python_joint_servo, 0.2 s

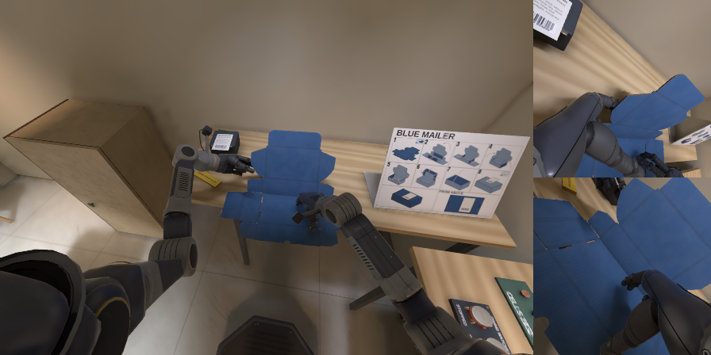R joints 39 30 -74 95 20 -66 15, 499 -64 38, 0 0 -100, 90 43 0, 96, tips 15 -11 123, 23 104 124, 6 104 126, -10 40 66, -21 39 60. L joints 16 38 1 58 58 -82 33, 613 144 133, -8 -98 -21, -83 -5 56, 96, tips 15 12 123, 24 -106 124, 6 -106 125, -10 -40 66, -21 -39 60. Torso joints 627. Base. Camera 111 13 665, 65 11 -75, 16 -99 0
right.servo_j([0.678, 0.525, -1.283, 1.656, 0.353, -1.159, 0.259])
right.gripper.move(0.096)
right.move_thumb(0.015, -0.011, 0.123)
right.move_index(0.023, 0.104, 0.124)
right.move_middle(0.006, 0.104, 0.126)
right.move_ring(-0.010, 0.040, 0.066)
right.move_little(-0.021, 0.039, 0.060)
left.servo_j([0.288, 0.660, 0.010, 1.012, 1.017, -1.428, 0.581])
left.gripper.move(0.096)
left.move_thumb(0.015, 0.012, 0.123)
left.move_index(0.024, -0.106, 0.124)
left.move_middle(0.006, -0.106, 0.125)
left.move_ring(-0.010, -0.040, 0.066)
left.move_little(-0.021, -0.039, 0.060)
torso.move(0.627)
base.move(0.000, 0.000, 0.000)

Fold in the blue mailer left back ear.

right.servo_j([0.697, 0.589, -1.282, 1.603, 0.530, -1.110, 0.066])
right.move_index(0.023, 0.105, 0.124)
right.move_middle(0.006, 0.105, 0.125)
right.move_ring(-0.010, 0.041, 0.067)
left.servo_j([0.366, 0.712, 0.019, 0.932, 1.009, -1.493, 0.505])
left.move_middle(0.006, -0.105, 0.125)
left.move_ring(-0.010, -0.041, 0.066)
